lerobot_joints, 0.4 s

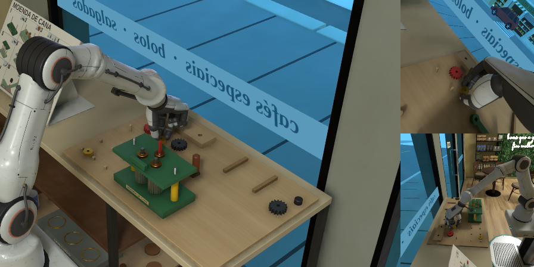R joints -11 21 106 21 21 -40, 679 177 33, 0 1 -100, 92 40 0, 22, tips 21 42 177, 34 85 178, 9 86 178, -14 57 93, -30 55 84. Torso joints 506. Base. Camera -379 -1063 1176, 58 58 -57, 73 -68 5
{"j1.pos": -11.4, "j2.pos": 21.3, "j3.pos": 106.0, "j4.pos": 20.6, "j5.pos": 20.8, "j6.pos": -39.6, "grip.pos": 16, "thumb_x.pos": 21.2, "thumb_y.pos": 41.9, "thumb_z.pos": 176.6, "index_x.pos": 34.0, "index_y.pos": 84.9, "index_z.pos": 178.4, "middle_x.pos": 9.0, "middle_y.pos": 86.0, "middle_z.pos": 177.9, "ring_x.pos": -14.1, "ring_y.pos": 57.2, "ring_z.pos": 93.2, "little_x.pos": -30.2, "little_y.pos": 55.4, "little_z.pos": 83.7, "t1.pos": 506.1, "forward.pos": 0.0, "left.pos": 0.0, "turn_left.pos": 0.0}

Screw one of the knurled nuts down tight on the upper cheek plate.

{"j1.pos": -11.4, "j2.pos": 21.1, "j3.pos": 106.1, "j4.pos": 20.4, "j5.pos": 20.9, "j6.pos": -39.6, "grip.pos": 4, "thumb_x.pos": 24.2, "thumb_y.pos": 67.9, "thumb_z.pos": 168.6, "index_x.pos": 31.0, "index_y.pos": 71.5, "index_z.pos": 174.2, "middle_x.pos": 8.0, "middle_y.pos": 75.0, "middle_z.pos": 172.9, "ring_x.pos": -14.0, "ring_y.pos": 57.1, "ring_z.pos": 86.1, "little_x.pos": -28.9, "little_y.pos": 57.1, "little_z.pos": 77.8, "t1.pos": 506.0, "forward.pos": 0.0, "left.pos": -0.1, "turn_left.pos": 0.0}
